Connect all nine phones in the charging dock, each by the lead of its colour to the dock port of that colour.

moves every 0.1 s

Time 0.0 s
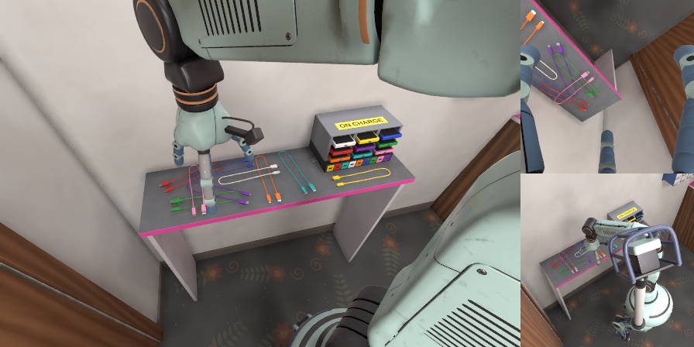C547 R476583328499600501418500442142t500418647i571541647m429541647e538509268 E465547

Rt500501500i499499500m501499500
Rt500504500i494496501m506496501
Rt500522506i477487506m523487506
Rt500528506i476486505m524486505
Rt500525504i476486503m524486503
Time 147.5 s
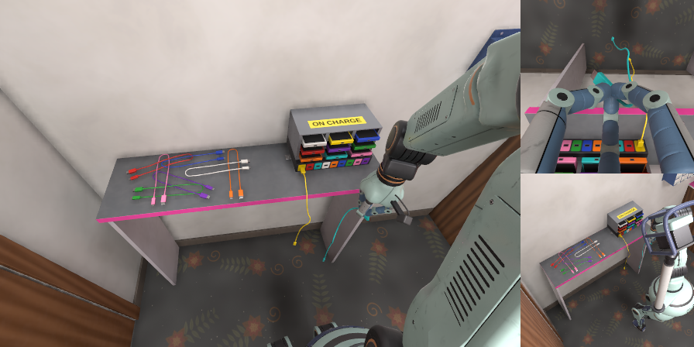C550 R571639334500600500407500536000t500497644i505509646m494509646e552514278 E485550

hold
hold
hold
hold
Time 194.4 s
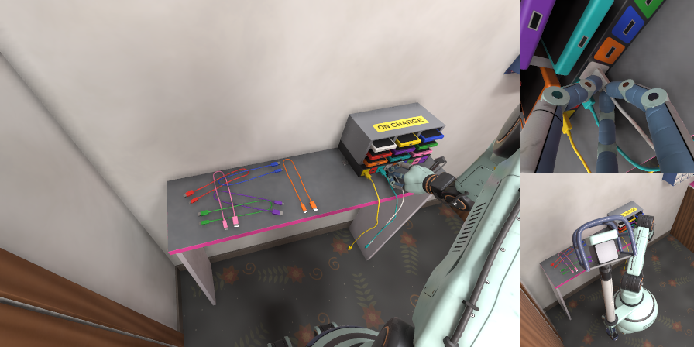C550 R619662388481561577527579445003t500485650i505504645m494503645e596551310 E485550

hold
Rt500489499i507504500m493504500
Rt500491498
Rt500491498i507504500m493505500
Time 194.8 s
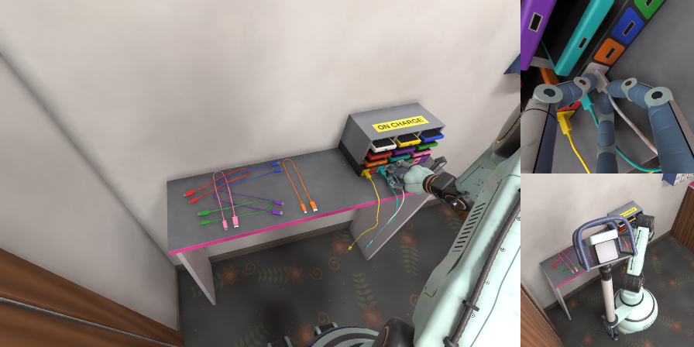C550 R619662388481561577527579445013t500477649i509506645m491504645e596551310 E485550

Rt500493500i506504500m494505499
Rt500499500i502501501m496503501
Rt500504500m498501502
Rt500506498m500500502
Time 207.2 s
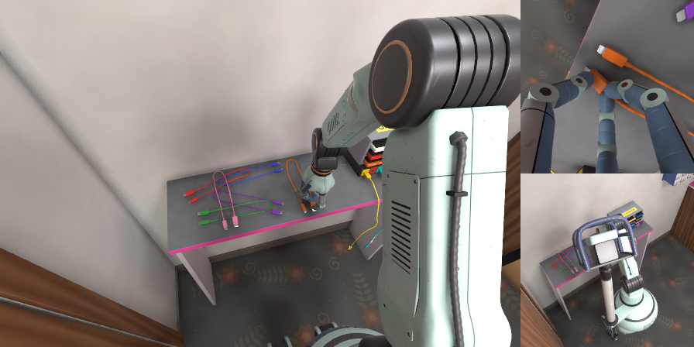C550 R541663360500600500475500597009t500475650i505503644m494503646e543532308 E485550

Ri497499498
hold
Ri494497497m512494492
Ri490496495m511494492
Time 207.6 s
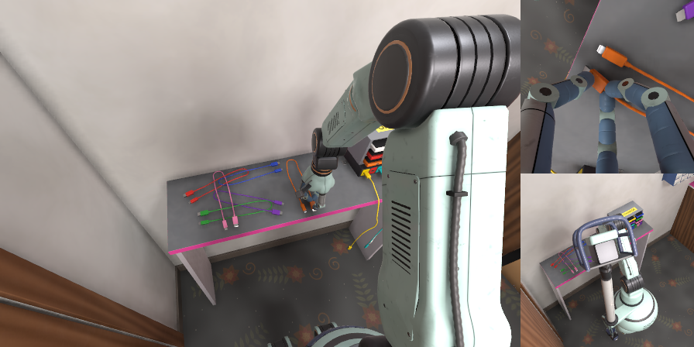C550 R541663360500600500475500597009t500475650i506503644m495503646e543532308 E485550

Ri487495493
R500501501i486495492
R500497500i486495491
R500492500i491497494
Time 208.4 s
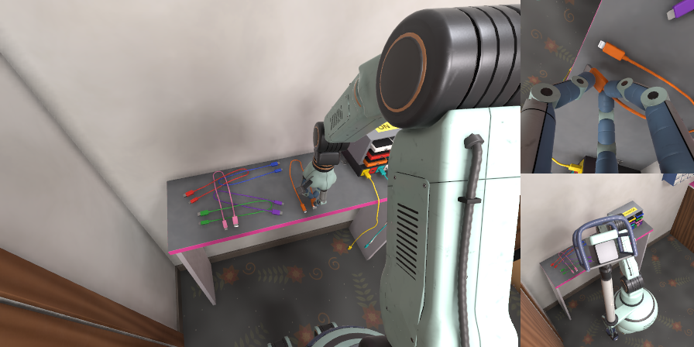C550 R541658360500600500475500597008t500476650i506502644m495502645e543529305 E485550

Rt500504501i489499496m511495493
Rt500505501i486499495
R499500500i485499493
Ri489499494m512495492
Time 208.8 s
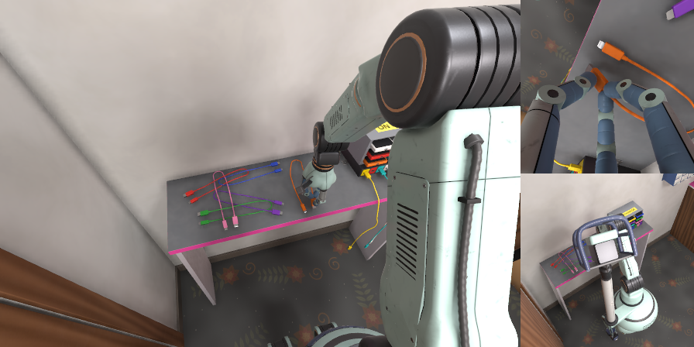C550 R541658360500600500475500597006t500478652i504502645m493502646e543529305 E485550

R499500500t500504499i495499497m513495492
Ri497499498
Ri496499497
Rt500504499i492498494
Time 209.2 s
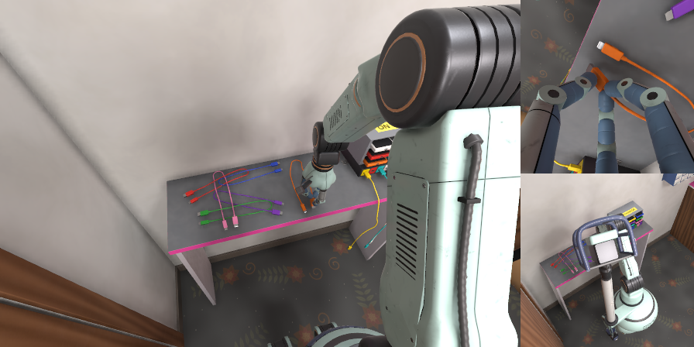C550 R541658360500600500475500597006t500478652i506502645m495502645e543529305 E485550

Ri490498493
Ri487498492
Ri484497490
Ri483498490
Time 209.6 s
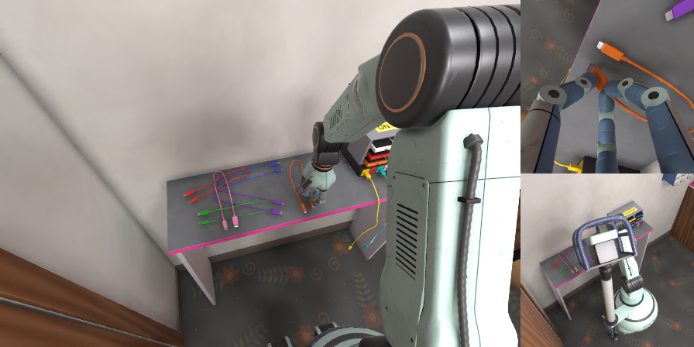C550 R541658360500600500475500597006t500479652i506502644m495502645e543529305 E485550

Ri489498494
Ri494499497
Ri496499498
hold
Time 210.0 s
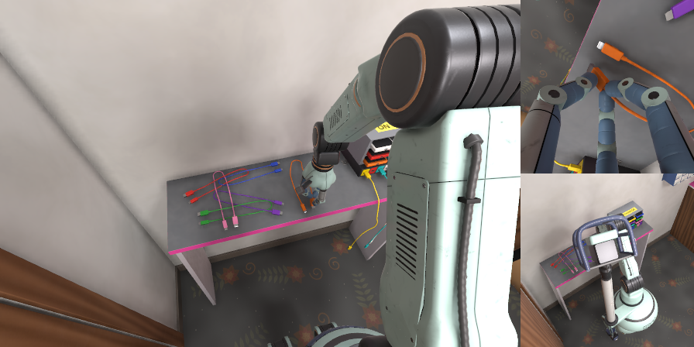C550 R541658360500600500475500597006t500479652i506502644m495502645e543529305 E485550

Ri492498497
Rt500518492i488497495
Rt500523489i486497494
Rt500526486i485497492
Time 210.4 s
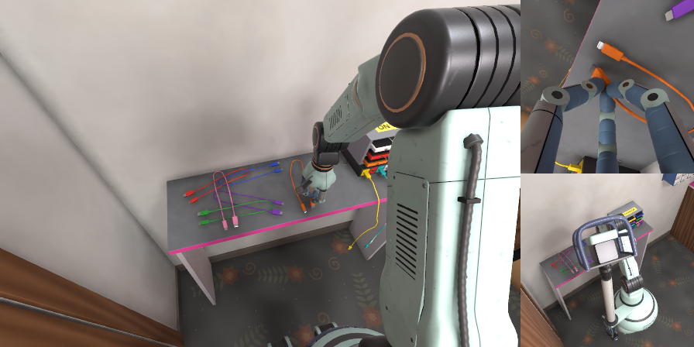C550 R541658360500600500475500597001t500490647i505505646m494505646e543529305 E485550

Rt500524485i485494490
Rt500520486i486491490
hold
hold
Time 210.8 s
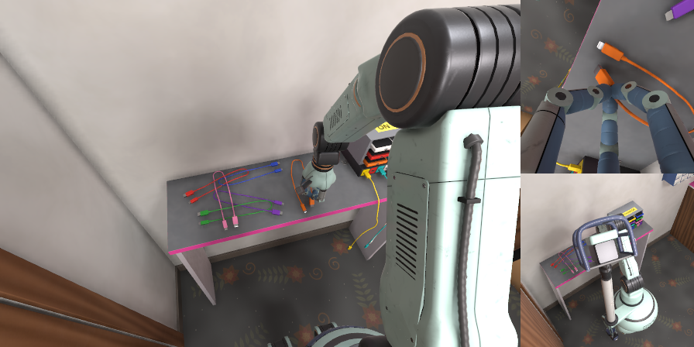C550 R541658360500600500475500597000t500498642i505509646m494508647e543529305 E485550

Rt500489506
Rt500483509
Rt500480509
Rt500481507
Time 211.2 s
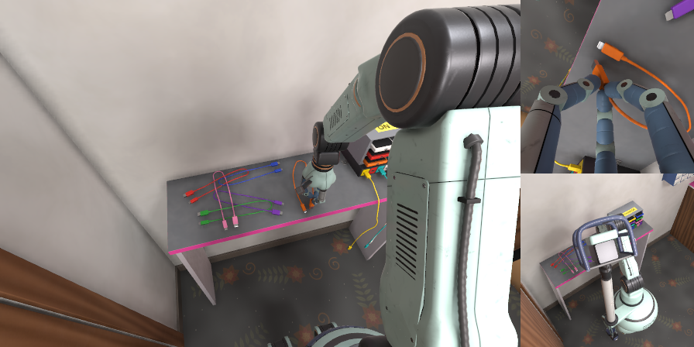C550 R541658360500600500475500597005t500480651i504502644m494499645e543529305 E485550

Rt500493502
Rt500507498
Rt500513496
Rt500517493
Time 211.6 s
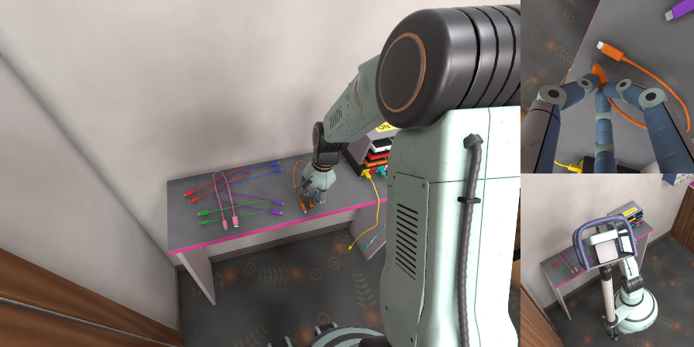C550 R541658360500600500475500597003t500482650i504501644m494498644e543529305 E485550

Rt500522489i487495492
Rt500524486
Rt500525484i487493491
Rt500522486
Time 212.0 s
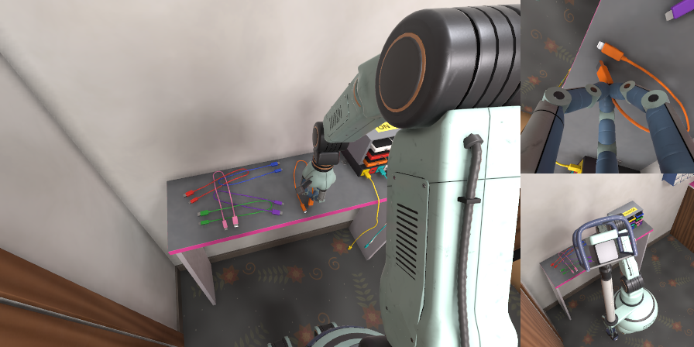C550 R541658360500600500475500597000t500495643i504508646m494504646e543529305 E485550

Rt500516491
Rt500510495
hold
Rt500493504
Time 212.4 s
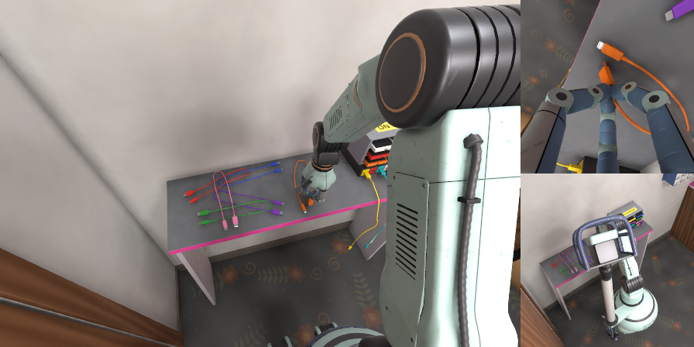C550 R541658360500600500475500597000t500497643i504509646m494505646e543529305 E485550

hold
hold
hold
R500503501t500495503i487491491
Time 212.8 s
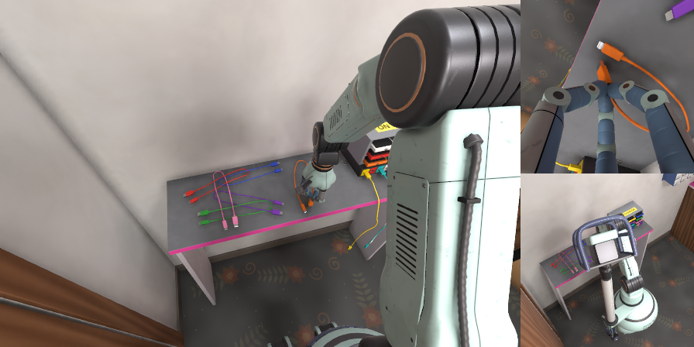C550 R541658360500600500475500597000t500492646i504506646m494502646e543529305 E485550

R499506503t500493503i488491491
R498508505t500493504
R498509507t500498501
R498509507t500504499i488493492
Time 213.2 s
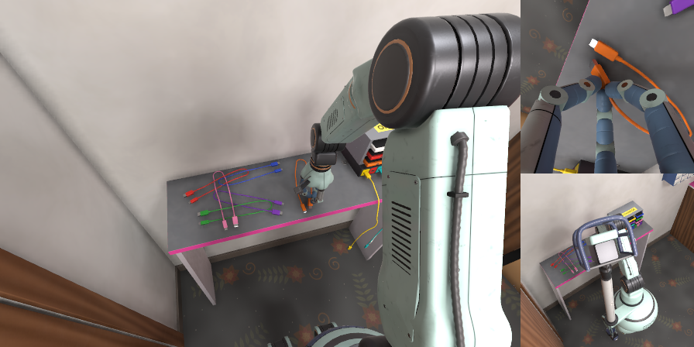C550 R540661363500600500475500597003t500483650i504503645m494499645e543531308 E485550

R498509506t500509496
R499508504t500516493i488492492
Rt500522489
Ri488491491
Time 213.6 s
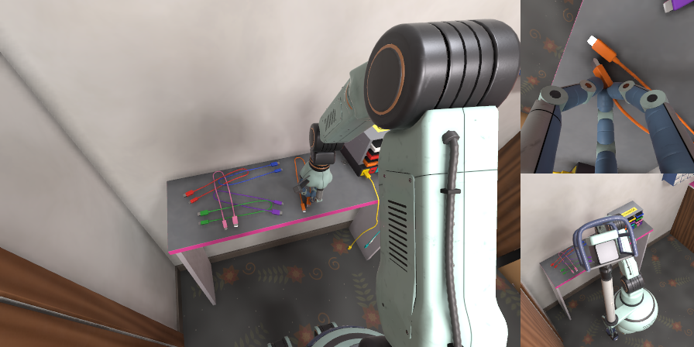C550 R540663364500600499474501597000t500489647i504506646m495500645e543533310 E485550

R498504502
Rt500513493i487488489
Rt500515492i488490491
R500500500500500500500
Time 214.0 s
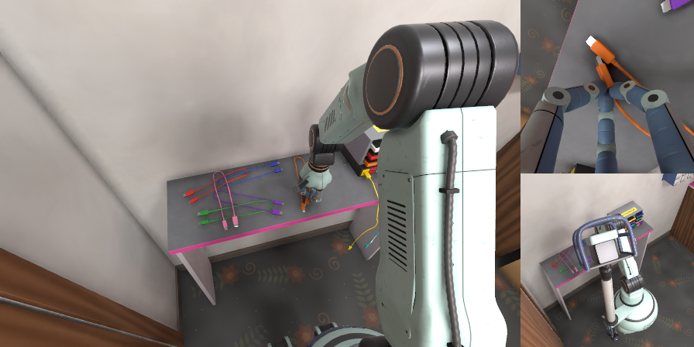C550 R540663364500600500475500597000t500491646i505507646m495501645e543533310 E485550

hold
R500501500
R500502500501500500500
Ri488490491
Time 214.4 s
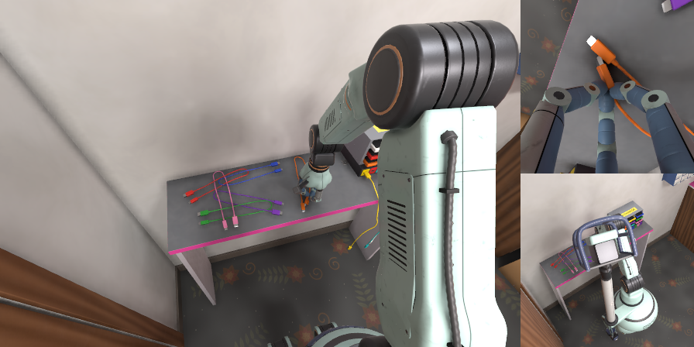C550 R540663364500600500474500597000t500492646i505507646m495502645e543533310 E485550

hold
hold
Rt500498497i506503500m492505502
Rt500491498i507504500m492505501
Rt500490499i507504500m491506502
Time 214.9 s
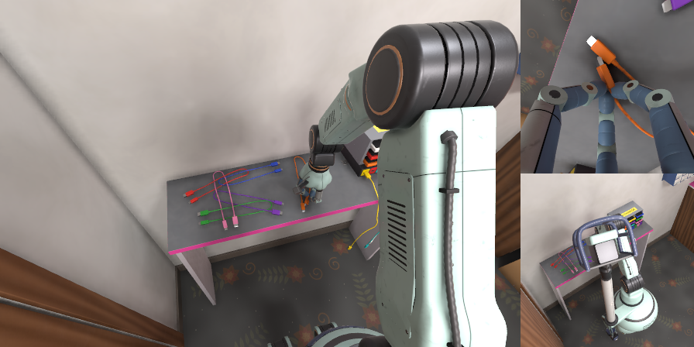C550 R540663364500600500474500597007t500489644i509511646m492503645e543533310 E485550

Rt500485502i508503499m494505502
Rt500483502i505500500m496503501
Rt500486502i503498501
hold
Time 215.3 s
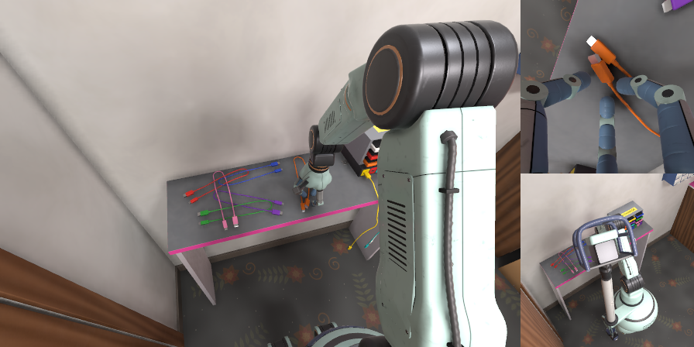C550 R540663364500600500474500597028t500469646i515511646m485508647e543533310 E485550

Ri500498501
hold
hold
R500491500
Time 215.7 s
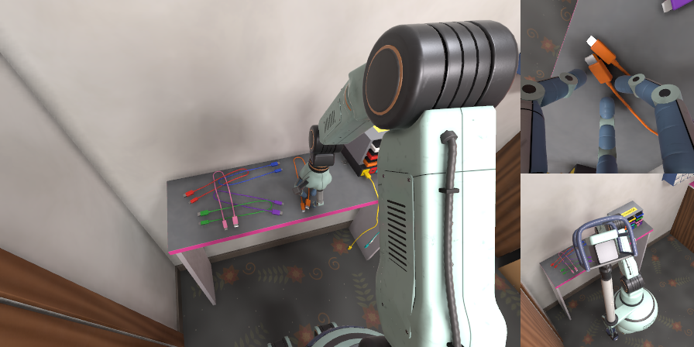C550 R540663364500600500474500597030t500467647i515509647m485509647e543533310 E485550

R500484500
R500488500
R500496500
Ri500499500
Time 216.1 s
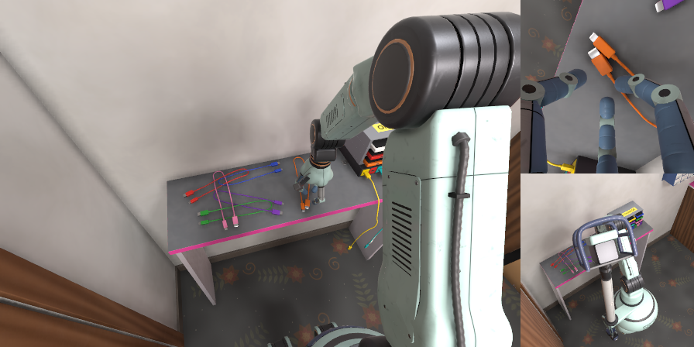C550 R540659364500600500474500597030t500467647i515509647m485509647e543531308 E485550

hold
R500500500500501500500
R499501499500506500500
R498501499500512500500
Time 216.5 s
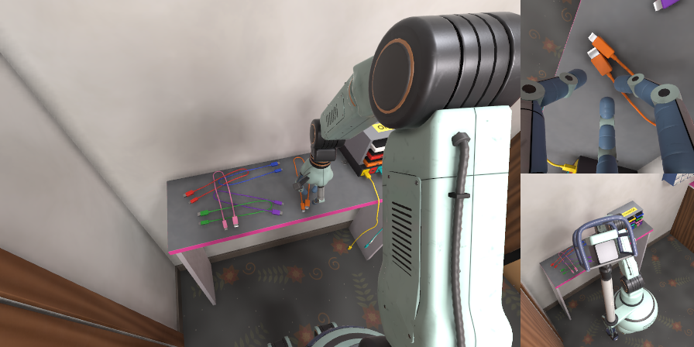C550 R540659364500600500478500598030t500467647i515509647m485509647e543531307 E485550

R498501498500516500500
R498502498500516500500
R498502498500516500500
R498501498500516500500
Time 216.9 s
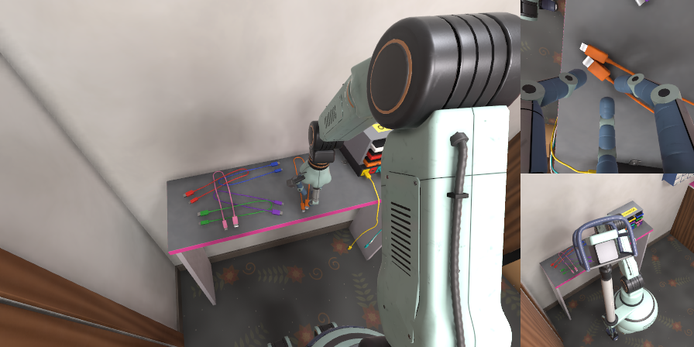C550 R539660363500600500502500600030t500467647i515509647m485509647e542531308 E485550

R499501498500516500500
R499502498500515500500
R499501498500509500500
hold
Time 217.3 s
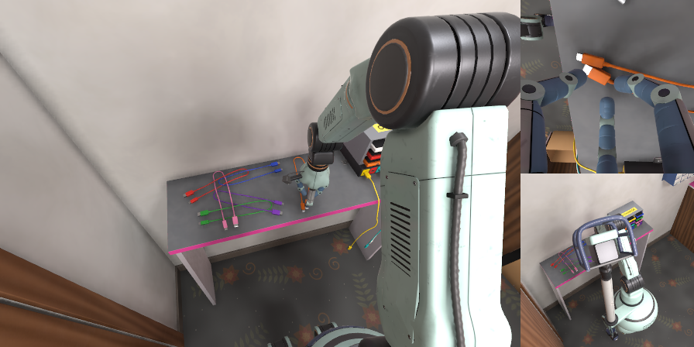C550 R538660362500600500522500598030t500467647i515509647m485509647e542531307 E485550

R500500500500501500500
hold
hold
Rt500501500i498499500m502499500
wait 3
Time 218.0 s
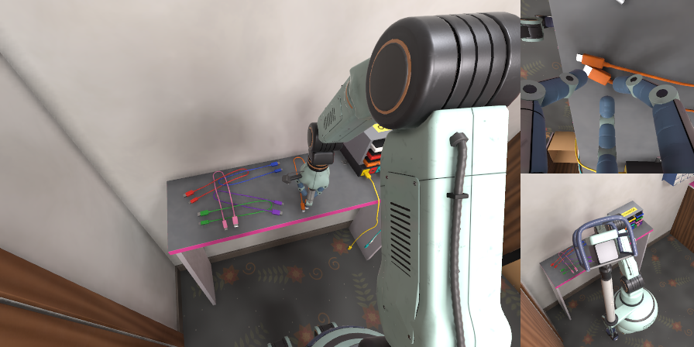C550 R538660362500600500523500597026t500468647i514508647m487508647e542531307 E485550

hold
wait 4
R500505501
R500510501
R500510500
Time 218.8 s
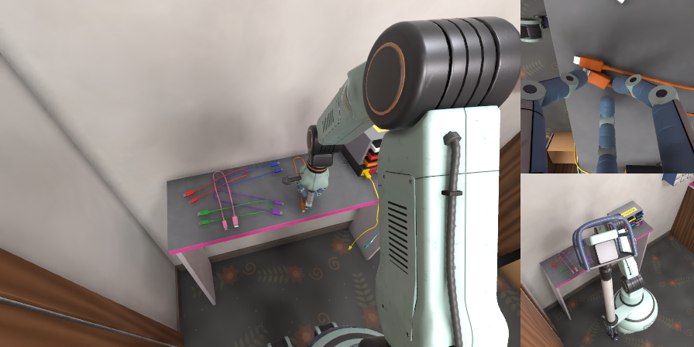C550 R538663363500600500523500597026t500468647i514508647m487508647e542532309 E485550

R500507500
R500505500
R500504500
R500503500
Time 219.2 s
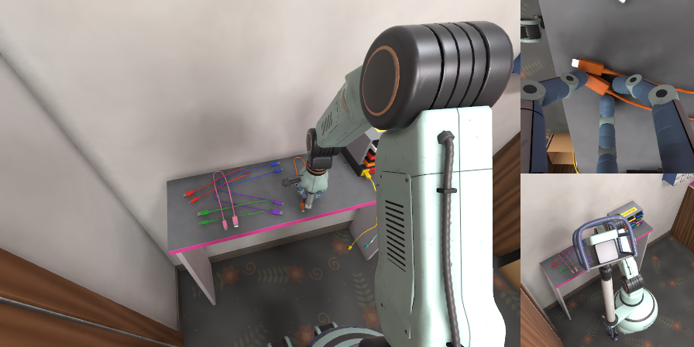C550 R538665363500600500523500597026t500467647i514508647m487508647e542533310 E485550

R500502500t500501499
Rt500502499
hold
Rt500502500
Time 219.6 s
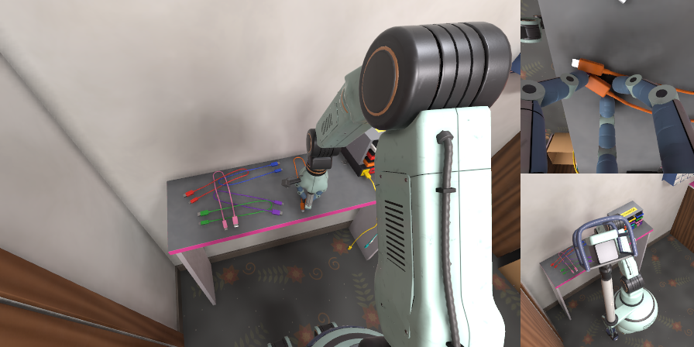C550 R538665363500600500523500597026t500469646i514508647m487508647e542534311 E485550

R500501500t500502500
hold
Rt500501501
Rt500499501i489494496m511494496
Rt500498501
Rt500497500i487493495m515491494
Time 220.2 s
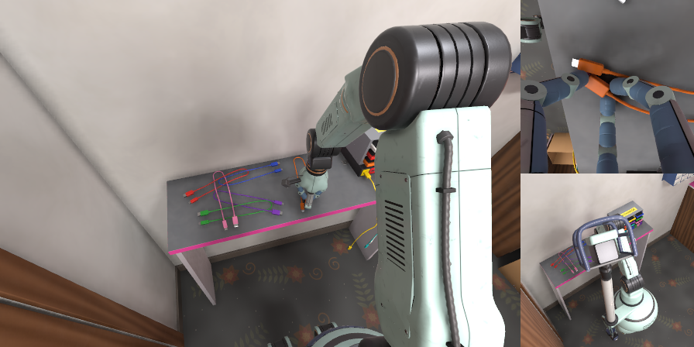C550 R538665363500600500523500597020t500468647i510505646m491506646e542534311 E485550

Ri484491493m515490493
Rt500501499i484491491m515489491
Rt500504499i482491489m517489488
Rt500509498i480492485m520490485
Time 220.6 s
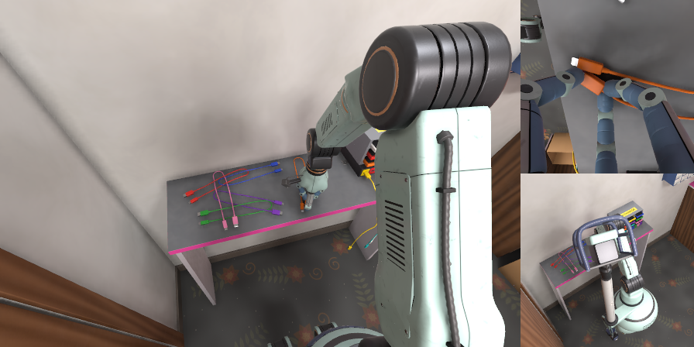C550 R538665363500600500523500597016t500463647i505500645m494500645e542534311 E485550

Rt500514497i479494485m520493485
hold
Rt500508499i497501498m503501498
Rt500511498
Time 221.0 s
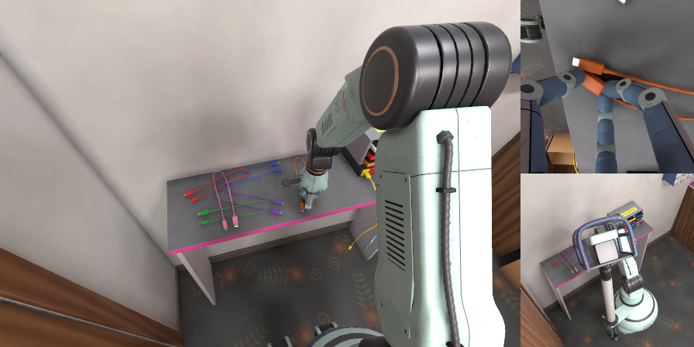C550 R538665363500600500523500597015t500465647i505501645m494501645e542534311 E485550

Rt500513498m504500498
Rt500515497i494498496m508497496
R500501501t500515496i491495493m511494493
R500499501t500514495i489492491m514491490
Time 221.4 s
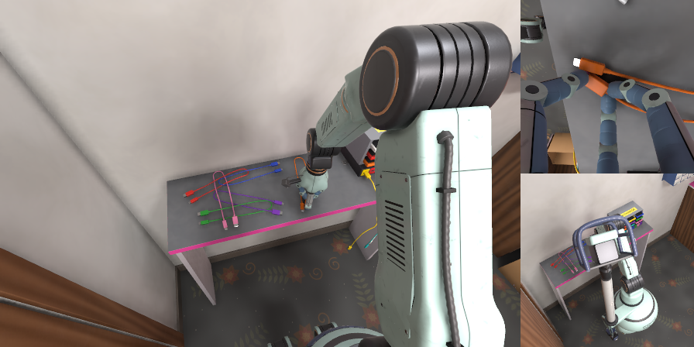C550 R538665363500600500523500597015t500469647i506505645m495505645e542534311 E485550

R500497500t500513494i487489490m513489490
R500497499t500509495i488490490m512489490
R499497499t500503497i487492491m513490490
R499497499t500500498
